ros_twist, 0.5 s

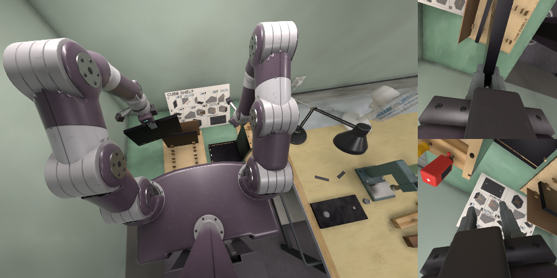R 410 -228 1120, 43 -6 -90, -54 78 -31, 44. L 403 181 1207, 2 0 -100, -98 -18 -2, 16. Base. Camera 3 -11 1829, 41 -7 -91, -18 -98 0

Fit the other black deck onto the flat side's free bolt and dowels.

right_twist: {linear: {x: 0.064, y: 0.115, z: 0.015}, angular: {x: -0.58, y: -0.78, z: 1.10}}
right_gripper: {position: 0.044}
left_twist: {linear: {x: -0.137, y: 0.167, z: 0.061}, angular: {x: -0.01, y: 0.01, z: 0.54}}
left_gripper: {position: 0.000}
cmd_vel: {linear: {x: 0.000, y: 0.000}, angular: {z: 0.000}}
